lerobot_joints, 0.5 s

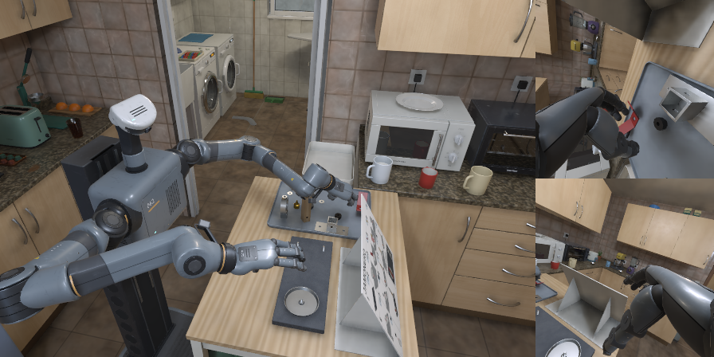R joints 57 104 -38 125 102 -28 34, 579 -202 357, 30 49 -82, 85 25 46, 96, tips 17 -13 122, 29 106 123, 6 107 125, -18 107 121. L joints 45 66 -48 97 29 -80 31, 656 418 106, -6 60 -80, -100 -5 4, 52, tips 17 -13 124, 27 -81 125, 6 -81 125, -13 -40 67. Torso joints 668. Base. Camera 755 -775 1005, -27 78 -56, 95 33 0
{"right_j1.pos": 57.0, "right_j2.pos": 103.9, "right_j3.pos": -37.9, "right_j4.pos": 125.1, "right_j5.pos": 101.8, "right_j6.pos": -28.2, "right_j7.pos": 33.9, "right_grip.pos": 100, "right_thumb_x.pos": 16.9, "right_thumb_y.pos": -12.7, "right_thumb_z.pos": 121.9, "right_index_x.pos": 29.1, "right_index_y.pos": 106.0, "right_index_z.pos": 123.5, "right_middle_x.pos": 5.6, "right_middle_y.pos": 107.0, "right_middle_z.pos": 124.6, "right_ring_x.pos": -18.0, "right_ring_y.pos": 106.8, "right_ring_z.pos": 121.1, "left_j1.pos": 44.9, "left_j2.pos": 66.0, "left_j3.pos": -47.7, "left_j4.pos": 96.7, "left_j5.pos": 28.6, "left_j6.pos": -79.8, "left_j7.pos": 30.7, "left_grip.pos": 54, "left_thumb_x.pos": 17.0, "left_thumb_y.pos": -12.7, "left_thumb_z.pos": 123.9, "left_index_x.pos": 26.6, "left_index_y.pos": -80.8, "left_index_z.pos": 124.8, "left_middle_x.pos": 5.6, "left_middle_y.pos": -80.7, "left_middle_z.pos": 124.7, "left_ring_x.pos": -13.1, "left_ring_y.pos": -40.2, "left_ring_z.pos": 67.0, "t1.pos": 668.3, "forward.pos": 0.0, "left.pos": 0.0, "turn_left.pos": 0.0}

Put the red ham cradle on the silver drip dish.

{"right_j1.pos": 56.9, "right_j2.pos": 103.9, "right_j3.pos": -37.9, "right_j4.pos": 125.1, "right_j5.pos": 101.9, "right_j6.pos": -28.2, "right_j7.pos": 33.8, "right_grip.pos": 100, "right_thumb_x.pos": 16.8, "right_thumb_y.pos": -12.7, "right_thumb_z.pos": 121.9, "right_index_x.pos": 29.1, "right_index_y.pos": 105.9, "right_index_z.pos": 123.5, "right_middle_x.pos": 5.6, "right_middle_y.pos": 107.0, "right_middle_z.pos": 124.6, "right_ring_x.pos": -18.0, "right_ring_y.pos": 106.8, "right_ring_z.pos": 121.1, "left_j1.pos": 51.0, "left_j2.pos": 60.0, "left_j3.pos": -50.8, "left_j4.pos": 69.4, "left_j5.pos": 26.4, "left_j6.pos": -63.7, "left_j7.pos": 20.1, "left_grip.pos": 53, "left_thumb_x.pos": 16.9, "left_thumb_y.pos": -12.6, "left_thumb_z.pos": 123.9, "left_index_x.pos": 26.4, "left_index_y.pos": -80.6, "left_index_z.pos": 124.6, "left_middle_x.pos": 5.6, "left_middle_y.pos": -80.9, "left_middle_z.pos": 124.8, "left_ring_x.pos": -13.1, "left_ring_y.pos": -40.2, "left_ring_z.pos": 67.6, "t1.pos": 668.3, "forward.pos": 0.0, "left.pos": 0.0, "turn_left.pos": 0.0}
